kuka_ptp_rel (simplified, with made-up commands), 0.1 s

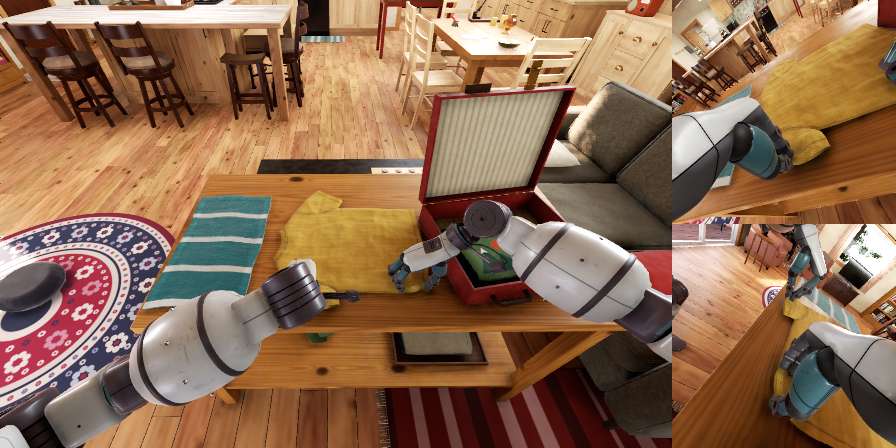R joints 59 52 -50 100 91 -66 -58, 618 -207 802, 0 2 -100, 2 100 2, 49, tips 21 22 153, 30 92 154, 6 91 154. L joints 49 34 -55 128 6 -99 70, 557 69 826, 1 1 -100, -98 -19 -1, 0, tips 21 -47 154, 30 -62 155, 7 -61 154. Torso joints 482. Base. Head 0 45. Camera 195 0 1448, 71 0 -71, 0 -100 0

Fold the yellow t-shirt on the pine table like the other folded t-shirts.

R: PTP_REL {A1 0.03, A2 -0.09, A3 -0.03, A4 0.04, A5 -0.10, A6 0.01, A7 0.13}
R: GRIP(40.9)
R: SET_thumb({thumb_x -0.1, thumb_y 1.3, thumb_z 0.0})
R: SET_middle({middle_x 0.0, middle_y -1.3, middle_z 0.0})
L: GRIP(0.2)
